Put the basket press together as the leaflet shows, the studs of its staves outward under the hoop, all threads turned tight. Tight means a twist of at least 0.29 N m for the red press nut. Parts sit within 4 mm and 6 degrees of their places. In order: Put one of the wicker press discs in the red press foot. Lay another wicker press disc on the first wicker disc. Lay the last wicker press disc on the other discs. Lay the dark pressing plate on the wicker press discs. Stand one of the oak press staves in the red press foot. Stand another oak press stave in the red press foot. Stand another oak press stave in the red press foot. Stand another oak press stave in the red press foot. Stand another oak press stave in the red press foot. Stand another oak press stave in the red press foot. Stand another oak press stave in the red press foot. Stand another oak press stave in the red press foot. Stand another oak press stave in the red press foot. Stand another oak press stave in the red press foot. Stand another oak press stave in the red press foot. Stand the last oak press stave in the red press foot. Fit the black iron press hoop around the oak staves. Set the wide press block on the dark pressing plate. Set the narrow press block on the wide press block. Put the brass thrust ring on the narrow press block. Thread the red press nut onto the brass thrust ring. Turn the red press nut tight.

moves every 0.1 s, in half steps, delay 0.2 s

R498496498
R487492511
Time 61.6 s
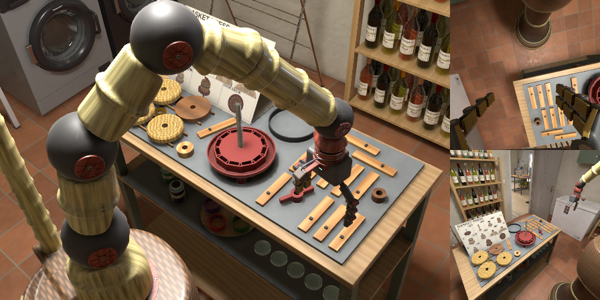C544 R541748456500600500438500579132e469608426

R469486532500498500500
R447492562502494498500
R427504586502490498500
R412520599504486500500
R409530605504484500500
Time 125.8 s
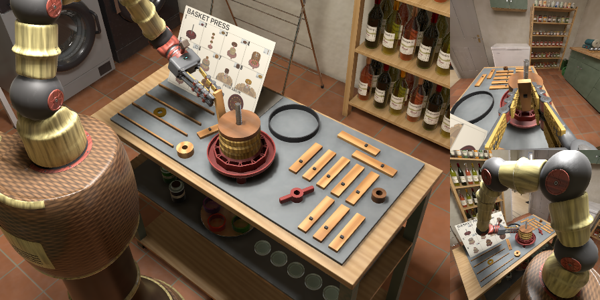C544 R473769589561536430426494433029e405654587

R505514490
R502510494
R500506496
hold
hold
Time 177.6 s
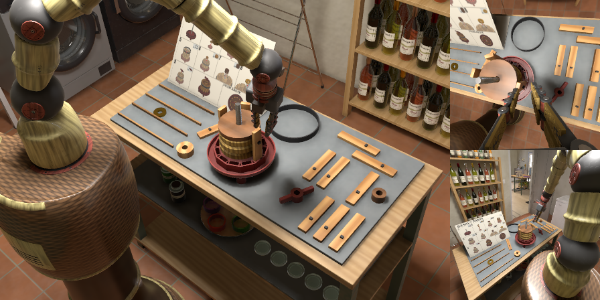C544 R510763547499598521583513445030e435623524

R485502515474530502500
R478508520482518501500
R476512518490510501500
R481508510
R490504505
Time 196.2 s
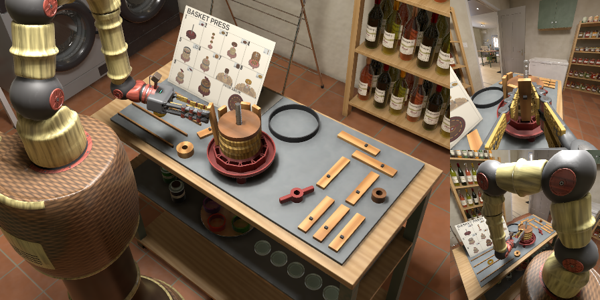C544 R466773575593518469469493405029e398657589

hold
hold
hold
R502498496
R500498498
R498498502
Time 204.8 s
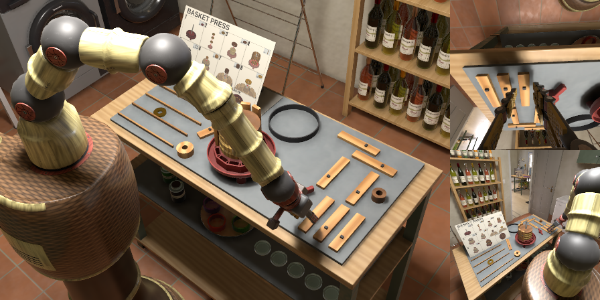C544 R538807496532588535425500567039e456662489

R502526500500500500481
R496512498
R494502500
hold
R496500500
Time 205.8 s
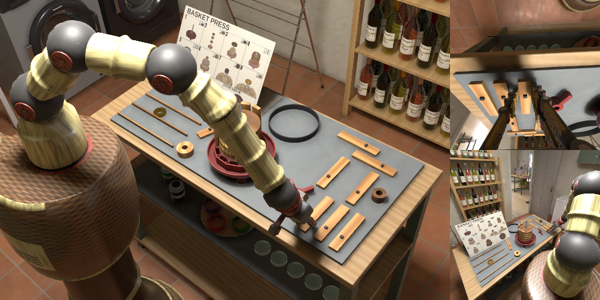C544 R538814497530588536425499566029e458667489

R494440502500504502500
R477416512511518517500
R450420524521536536500
R435434531528548546500
R431448535532552553500
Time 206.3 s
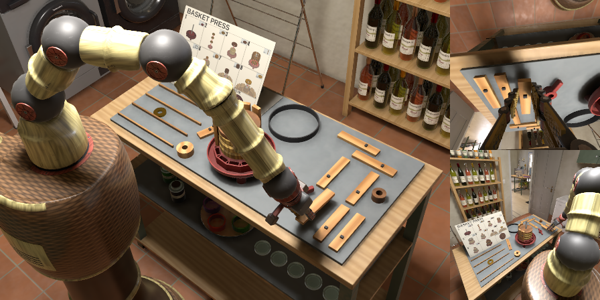C544 R534801499525589538435487575029e455656490

R433460537534552555500
R437464535536552555500
R443466533534554555500
R445466532534554553500
R447466532534554553500
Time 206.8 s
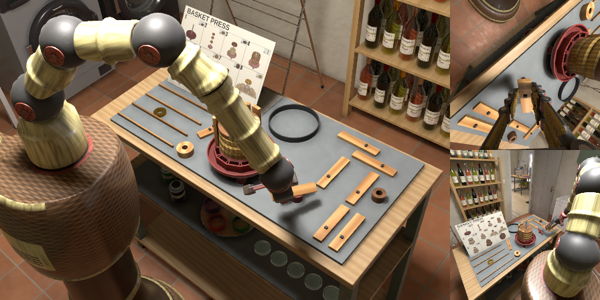C544 R518791508507583555489446583029e454649488

R449464530534554553500
R451464530534554555500
R452466528534552553500
R452466528534552553500
R450464528534552553500
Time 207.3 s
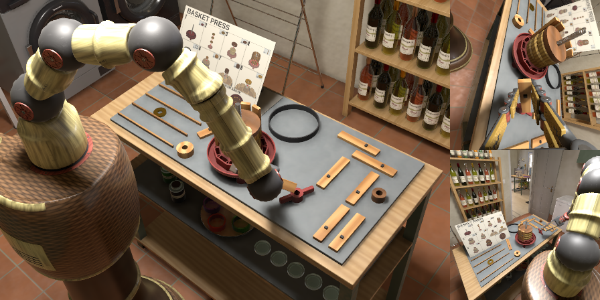C544 R506783516502566575552436556029e453648483

R450460528534554553500
R445458530534554551500
R441456531532552551500
R435454535532550551500
R430452540532548549500
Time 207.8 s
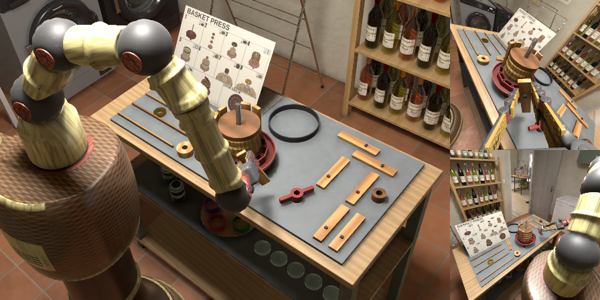C544 R493774523515546587592461504029e447645479

R432454545528544544500
R454476550520528530500
R484498551509512515500
R503508540504502504500
R506506523
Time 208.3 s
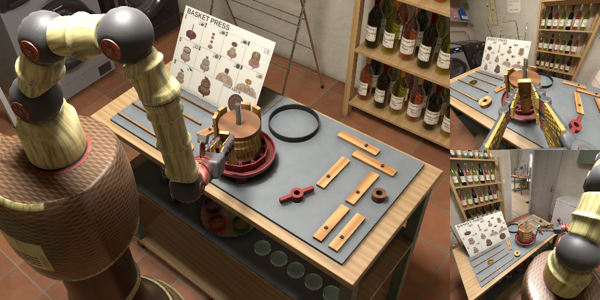C544 R481767535530536588595494470029e443640481

hold
R496496500
hold
hold
hold
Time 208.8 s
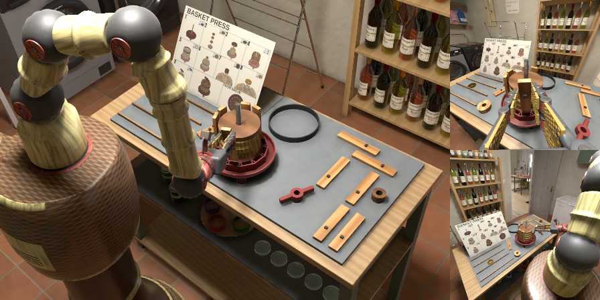C544 R482768538530536588595494470029e444641483

hold
hold
R498498498
hold
hold
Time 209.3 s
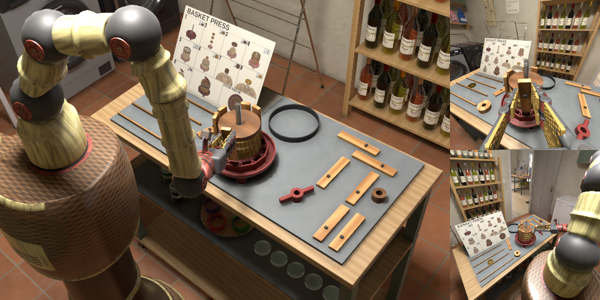C544 R482768538530536588595494470029e444641483

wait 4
R500506504496502500500
R501516508494504500500
R501518510
R499514508
R500508504
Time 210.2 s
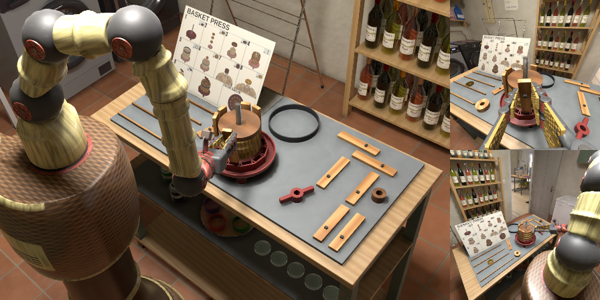C544 R483771539531538587595494469029e445642485

R498504502
R498500500
hold
hold
hold
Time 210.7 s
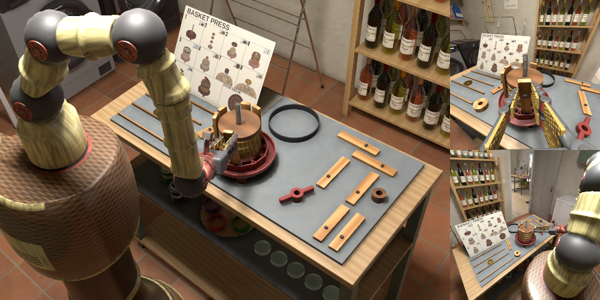C544 R483773540531538587595493469029e446644485

hold
R494496500
R492496497
R488496495
R488498495
R490498495
R494500500498500502500
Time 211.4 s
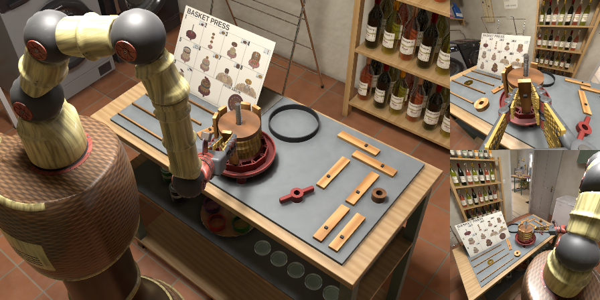C544 R482773539531538587595493469029e446643484

R500502502496500504500
R502502506494500505500
R503502506494500505500
R505500506494500505500
R505502506496500506500
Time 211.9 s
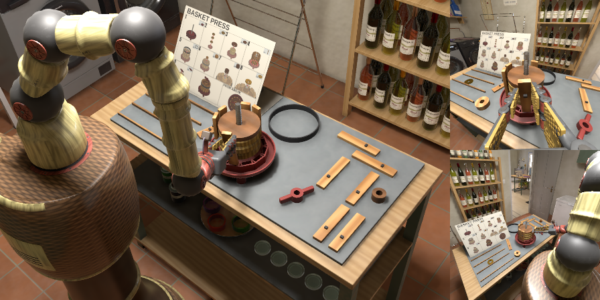C544 R483774540530542585595495469029e446642486

R505504506496500506500
R504504504496500504500
R504504504496500504500
R504504504
R502508504498500502500
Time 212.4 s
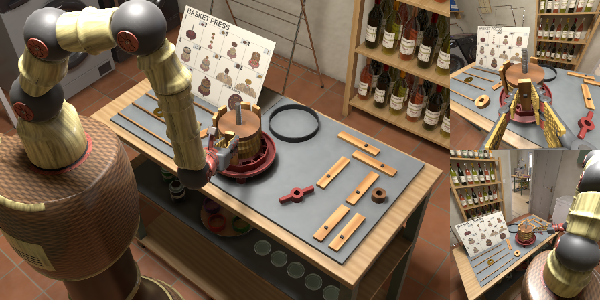C544 R484776541528547583595498469029e446640489

R500510502
R500510500
R498508500
R498504500
R498500500
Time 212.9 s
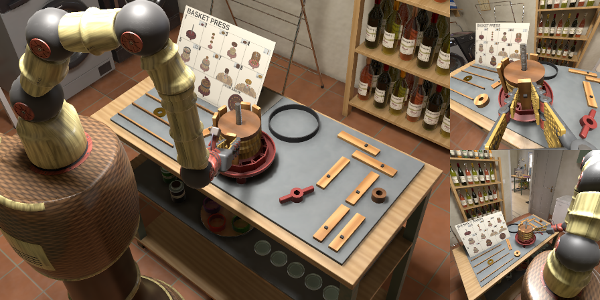C544 R485779542527549583595500469029e448642490

hold
hold
R498496500498500500510
R498496500498500500507
hold
R496498498
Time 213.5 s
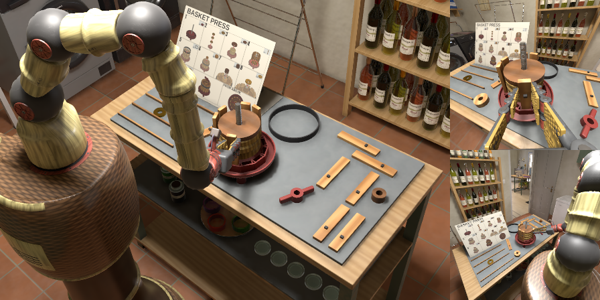C544 R485779542527549583595500469029e448642490

hold
hold
hold
hold
hold
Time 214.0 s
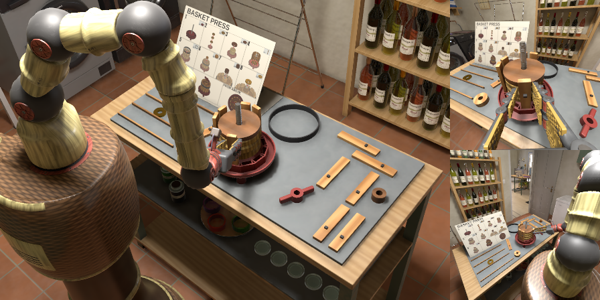C544 R485779542527549583595499469036e448643490

hold
R490486473500500498503
R488478445498494496500
R514486423491476483500
R553504418483456468500
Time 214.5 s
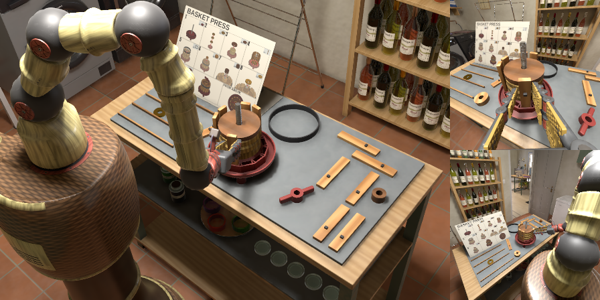C544 R484777537527549583595498470036e446641486

R578520424475442458500
R583528437474438456500
R574530448472438456500
R566526453472440456500
R560522457472440454500
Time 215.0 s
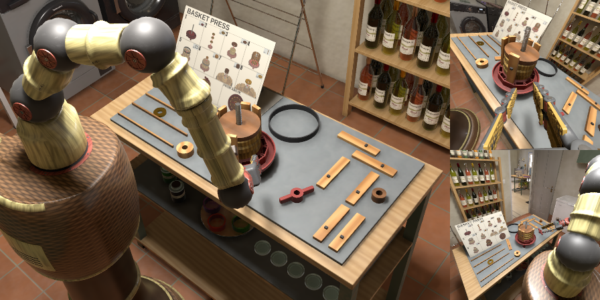C544 R501782520506559580592465519039e452648482

R556520456474440454500
R556522456474440454500
R556520456474440456500
R554520456474440456500
R554518456472440454500
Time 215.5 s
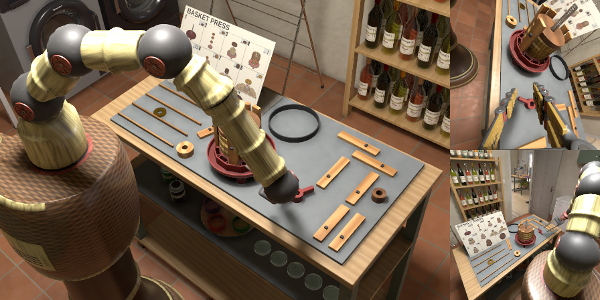C544 R516789509494576564549446569039e458654485

R554518456472440454500
R554516454474440456500
R556518452474440456500
R562520451474440454500
R568520447474440454500
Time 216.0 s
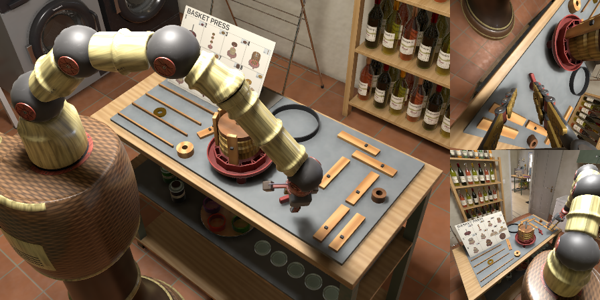C544 R531794497498591542485458589039e461657488

R573520444474440456500
R577522442473444458500
R577526444477450462500
R566528453484466471500
R549530464491482483500
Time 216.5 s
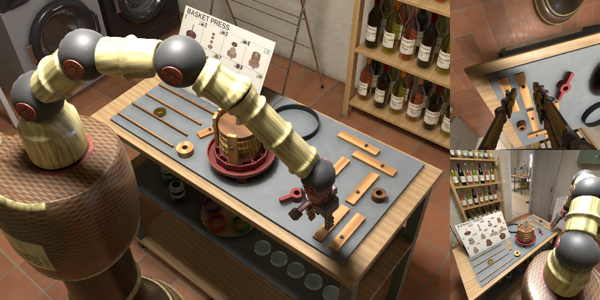C544 R551800484516595525432492573039e464664488

R526524480497494492500
R509514493
hold
R496498500
hold
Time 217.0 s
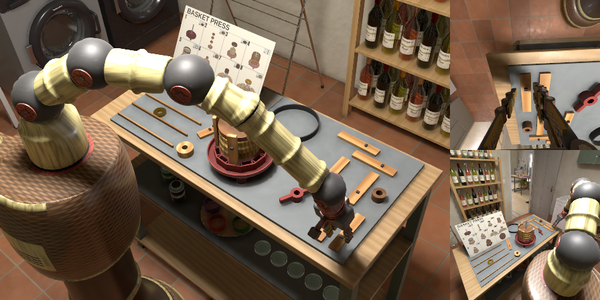C544 R558806479521595524426500567039e467672486

hold
hold
hold
hold
hold
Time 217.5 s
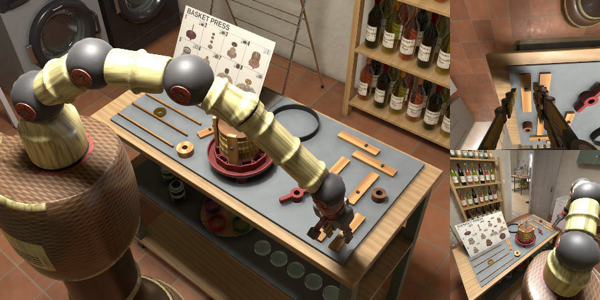C544 R558806479521595523426500567039e467672486

hold
hold
R496494500
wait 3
R496516504
R496534506498498502500
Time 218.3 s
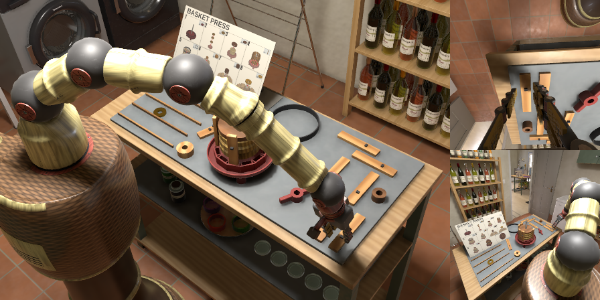C544 R558806479521595523426500567039e467672486

R496540506
R500526502500500500481
R496512500
R494502498
hold
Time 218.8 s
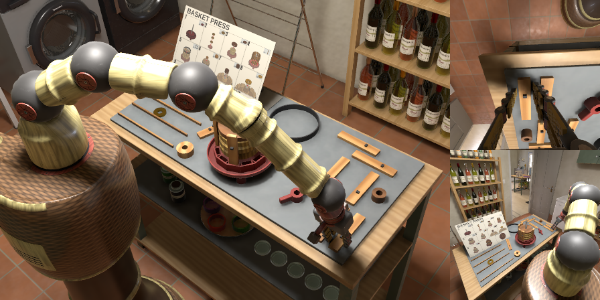C544 R558814480520595523426500567038e468678486

hold
hold
hold
hold
hold
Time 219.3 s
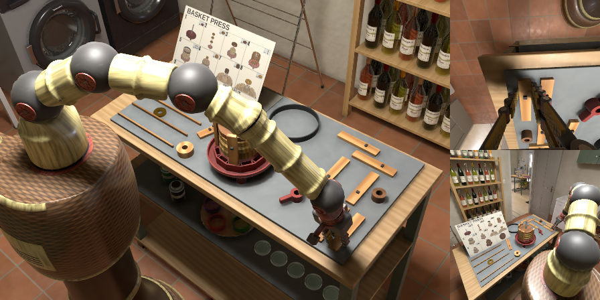C544 R558814480520595523426500567029e468678486

R496466500
R492436503500502502500
R470412520506516521500
R440416543513532541500
R425428556516544555500
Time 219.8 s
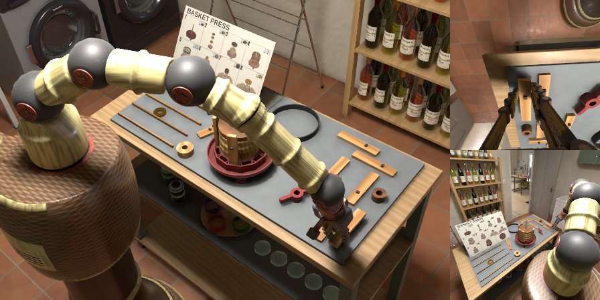C544 R556804481517596524428496570029e466670487

R421442560517548562500
R423456560519550564500
R429460556521550564500
R436460551521550564500
R436462547521550564500
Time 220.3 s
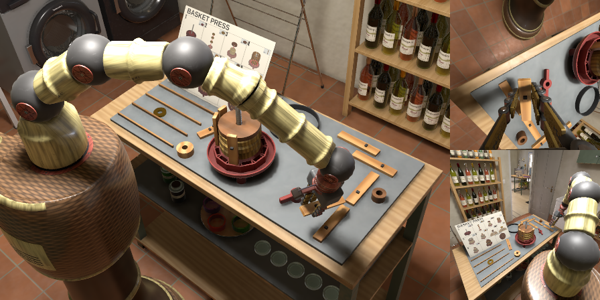C544 R538791496482591538474459587029e468666490

R438462547519550562500
R440462547519550562500
R442462547521550562500
R444462546521552564500
R442460545521552564500
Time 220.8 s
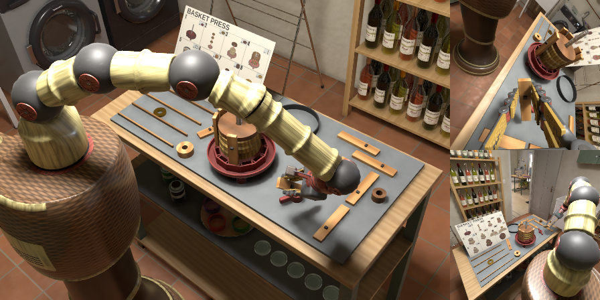C544 R524782508461566564537448577029e470672487

R440456547519550562500
R436452551519550562500
R431452555519550562500
R427454560519548558500
R428460566518542552500
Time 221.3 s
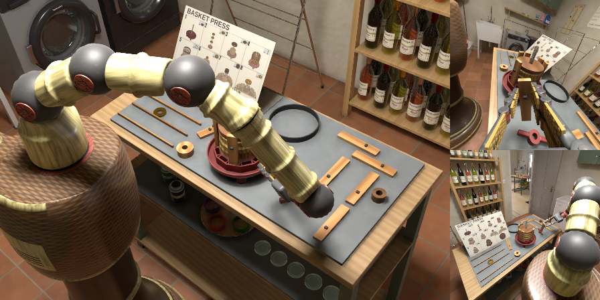C544 R509772521468534588587473542029e466668482

R445480564511526535500
R465500557507512517500
R485508539
R494506522
hold
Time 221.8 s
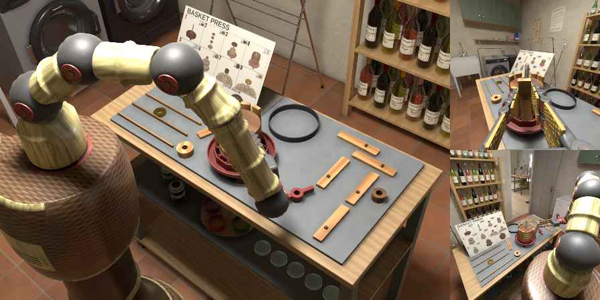C544 R498768535480519596598494521029e463664484

hold
hold
hold
hold
hold
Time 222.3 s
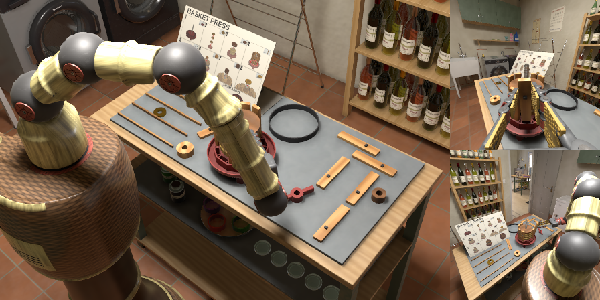C544 R497769536480519596598494521029e463664484

hold
R496496500
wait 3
R498506506
R499516512502500500500
R499518514
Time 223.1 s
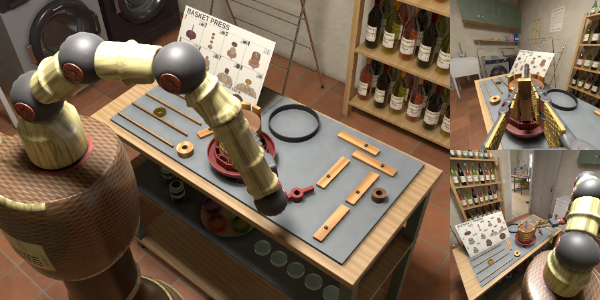C544 R497769536480519596598494521029e463664485

R497514510
R496508506
R494504503
hold
hold
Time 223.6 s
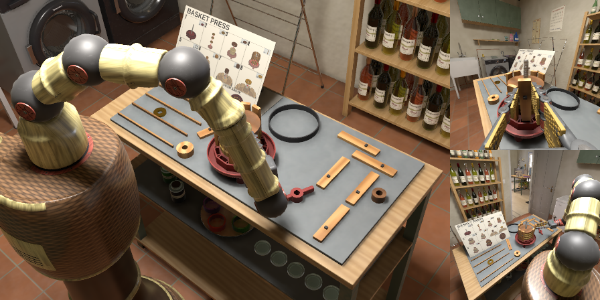C544 R497773539480518596598494521029e465668486

hold
R496498496
R493498491
R491498489
R491496491
R492498495498500500500
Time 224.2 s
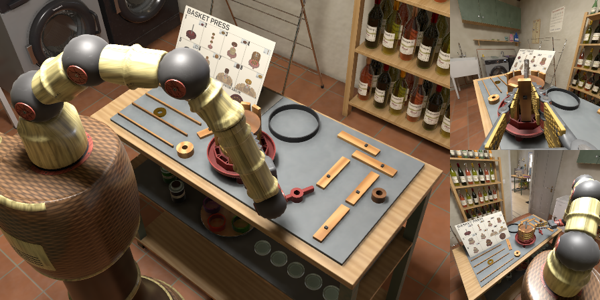C544 R497774538481518596598493521029e465668485

R494500500496500502500
R498502504494500503500
R499504508490498503500
R499504510490498503500
R499502510490498503500
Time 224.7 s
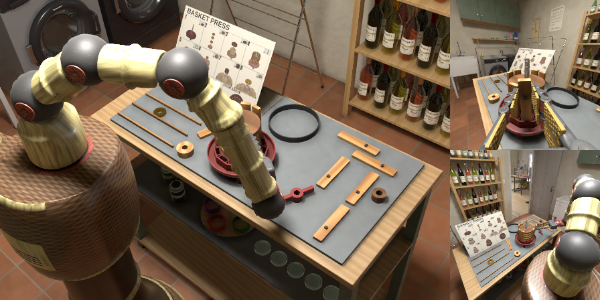C544 R497774538481521596598494521029e465667486

R497504510492500503500
R499504508494500502500
R499506508494500502500
R499506508494500502500
R500506506496500502500
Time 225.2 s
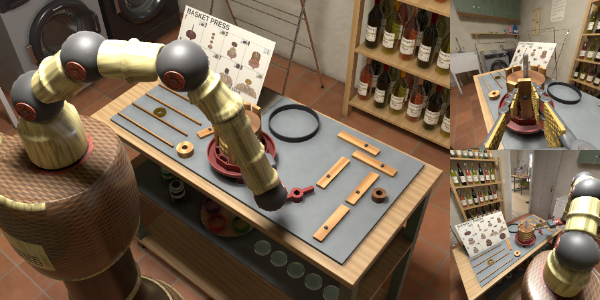C544 R497776541480527594598498522029e465664488

R498506504
R498508502
R498510502500500500500
R496508502
hold
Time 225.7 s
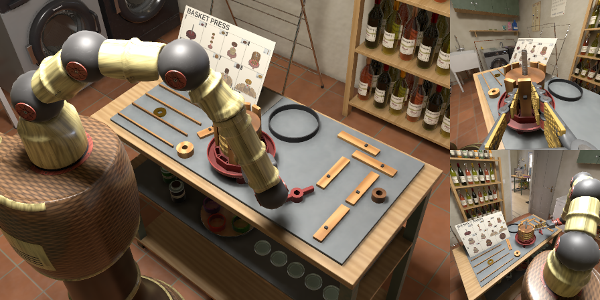C544 R498779542480530593598499522029e465666489

hold
hold
R498496500502500500510
R498496500502500500507
hold
hold
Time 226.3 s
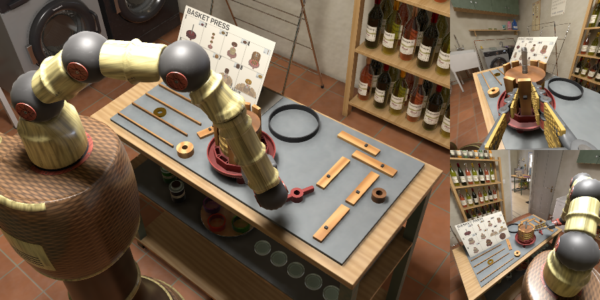C544 R498780542480530593598499522029e465666489

hold
hold
R496496498500500500500
hold
hold
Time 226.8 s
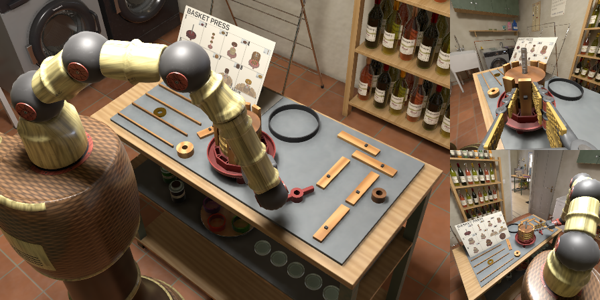C544 R498780542480529593598499522036e466666489

hold
R504490472500500500503
R513486443498496494500
R530492422494482473500
R542508425488464453500
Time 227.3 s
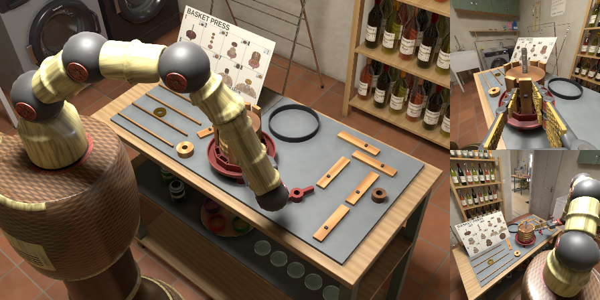C544 R499779537479530593597498522036e465666486

R551520436483454440500
R550526448483452438500
R548526454483452436500
R544528455481452436500
R542524457481452434500
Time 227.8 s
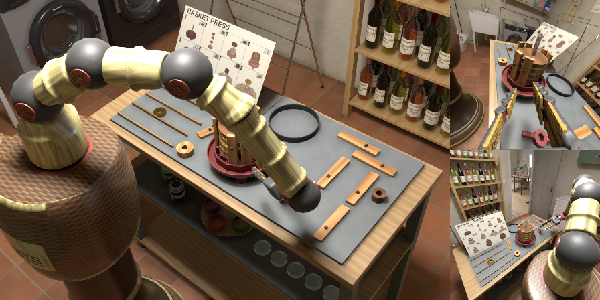C544 R511784521468553578573461556039e467668486

R539522459481452434500
R539522461481450434500
R539522461481452436500
R539522461483452436500
R539520459483452436500
